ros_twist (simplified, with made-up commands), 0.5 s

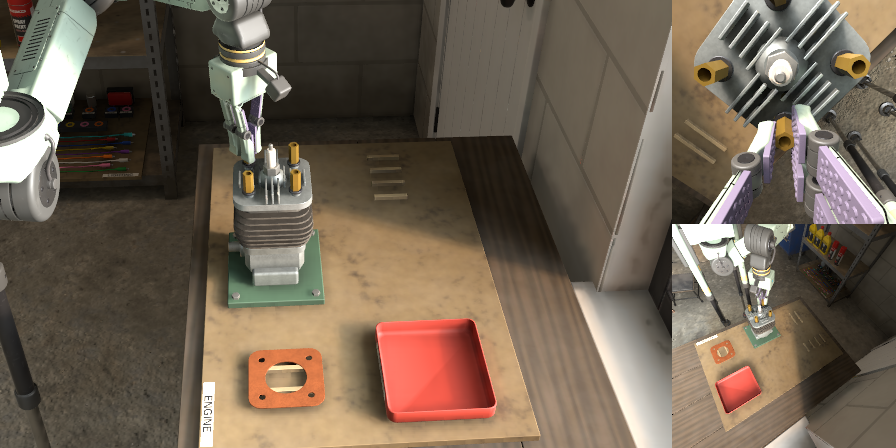R 558 73 236, 0 0 -100, -74 -67 0, 11. Base. Camera 593 -1036 1005, 7 76 -64, 100 -7 2

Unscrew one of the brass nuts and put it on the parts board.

twist: {linear: {x: 0.002, y: 0.000, z: 0.002}, angular: {x: 0.00, y: 0.00, z: 2.17}}
gripper: {position: 0.000}
cmd_vel: {linear: {x: 0.000, y: 0.000}, angular: {z: 0.000}}
